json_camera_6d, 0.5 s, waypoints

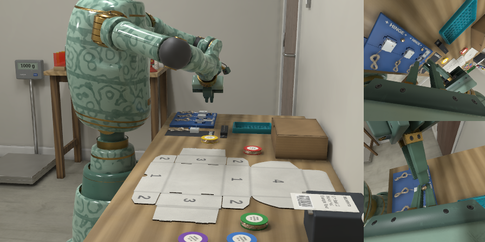R 104 -84 1758, 9 52 85, 99 3 -13, 7. L 104 -107 1783, -7 92 -39, 38 -34 -86, 27. Base. Camera 1252, 0 -97 -24
{"right": {"position": [0.104, -0.084, 1.758], "rotation": [0.094, -0.855, 0.509, 0.991, 0.032, -0.130], "gripper": 0.007}, "left": {"position": [0.104, -0.107, 1.783], "rotation": [0.921, 0.215, 0.325, 0.383, -0.339, -0.859], "gripper": 0.027}, "base": [0.000, 0.000, 0.000]}

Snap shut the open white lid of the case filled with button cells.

{"right": {"position": [0.104, -0.084, 1.757], "rotation": [0.092, -0.852, 0.516, 0.991, 0.028, -0.130], "gripper": 0.009}, "left": {"position": [0.105, -0.110, 1.783], "rotation": [0.966, 0.171, 0.196, 0.250, -0.400, -0.882], "gripper": 0.027}, "base": [0.000, 0.000, 0.000]}
